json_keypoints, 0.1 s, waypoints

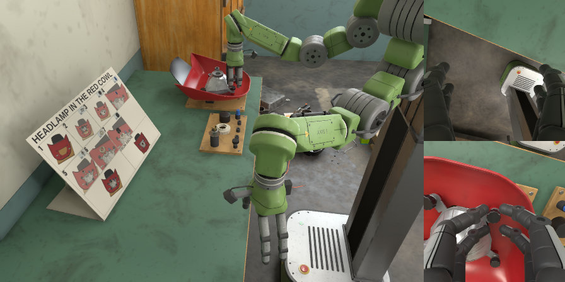R 515 -258 75, 1 0 -100, -26 97 0, 14, tips 18 -15 147, 18 15 147, -18 15 147, -18 -15 147. L 362 507 125, 0 0 -100, 36 -93 0, 126, tips 18 74 147, 18 -74 147, -18 -74 147, -18 74 147. Base. Camera 386 979 730, 14 -78 -61, -99 -17 -2
{"right": {"points": [513.8, -258.4, 195.2, 519.0, -275.0, 75.2, 510.2, -242.0, 75.1], "thumb": [18.2, -15.1, 146.9], "index": [18.4, 15.0, 146.7], "middle": [-18.4, 14.9, 146.6], "ring": [-18.4, -15.1, 146.5]}, "left": {"points": [361.8, 506.5, 245.3, 388.0, 438.3, 125.3, 336.0, 574.8, 125.4], "thumb": [18.4, 74.0, 146.6], "index": [18.4, -74.1, 146.5], "middle": [-18.4, -74.1, 146.5], "ring": [-18.4, 74.1, 146.5]}, "base": [0.0, 0.0, 0.000]}

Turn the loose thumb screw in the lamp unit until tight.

{"right": {"points": [514.5, -259.6, 194.9, 527.0, -271.8, 74.9, 503.1, -247.1, 74.9], "thumb": [18.2, -15.2, 146.9], "index": [18.4, 15.4, 146.8], "middle": [-18.4, 14.8, 146.7], "ring": [-18.4, -14.8, 146.9]}, "left": {"points": [361.6, 506.2, 245.6, 387.9, 438.0, 125.6, 335.9, 574.6, 125.5]}, "base": [-0.1, -0.3, 0.000]}
